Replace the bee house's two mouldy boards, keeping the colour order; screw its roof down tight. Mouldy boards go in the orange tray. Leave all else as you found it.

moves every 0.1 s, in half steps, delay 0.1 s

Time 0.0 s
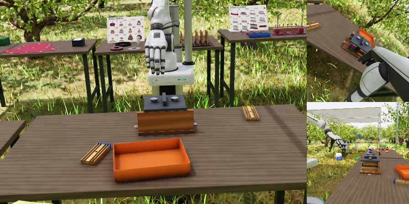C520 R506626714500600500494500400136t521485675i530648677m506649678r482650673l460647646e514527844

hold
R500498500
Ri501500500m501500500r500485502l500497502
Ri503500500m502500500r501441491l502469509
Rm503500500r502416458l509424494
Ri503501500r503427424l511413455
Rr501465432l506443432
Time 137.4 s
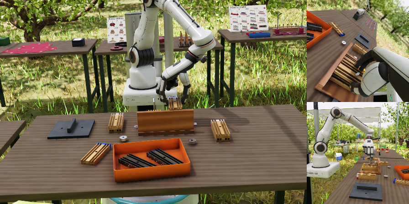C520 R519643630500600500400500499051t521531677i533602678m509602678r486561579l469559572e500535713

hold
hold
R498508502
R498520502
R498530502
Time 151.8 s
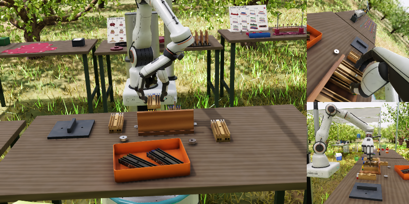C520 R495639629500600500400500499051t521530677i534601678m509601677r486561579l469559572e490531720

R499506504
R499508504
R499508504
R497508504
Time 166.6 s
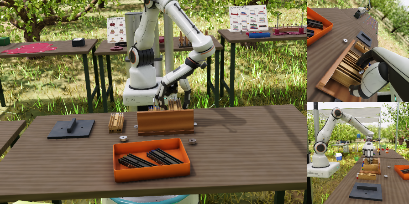C520 R518650630500600499400500499068t521522677i534611678m509611678r485558587l469557578e501536712

R498474502l500500502
R498458502r500499504l501500502
R498450502r500500502
R498454502r500501502l501499502
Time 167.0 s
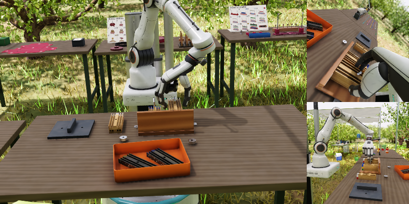C520 R518646630500600499400500499068t521522677i534611678m509611678r486556591l469557582e500535713

R498468502r500501502
R489468502
R475456502502500500500i500501500
R451452503t501499500m500501500
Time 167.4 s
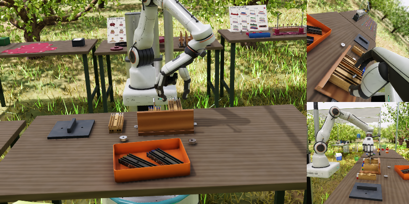C520 R518636630500600499400500499068t521522677i534611678m509611678r486557593l470556584e498534716

R420456506
R399472508i500501500
R393490509
R391506507
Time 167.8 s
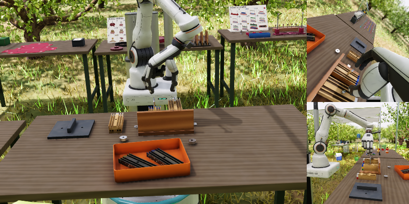C520 R502628631501600500400501499070t522521677i534612678m509612678r486557594l470556584e490530723

R391516507
R393524507
R395532507
R399542508
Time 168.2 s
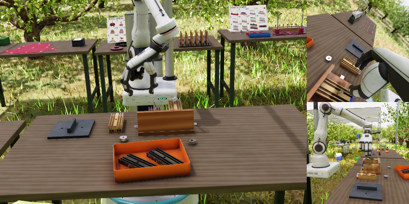C520 R479631632502600501400502499070t522521677i534612678m509612678r486557594l470556584e483528730

R403552507
R414564505
R430572506
R455564504
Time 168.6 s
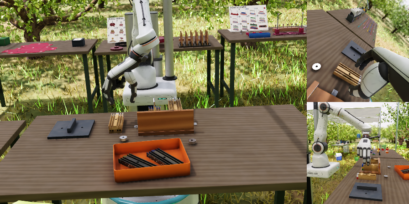C520 R458642633502600501400502499070t522521677i534612678m509612678r486557594l470556584e480528729

R477550502
R494528501
R500510502
hold
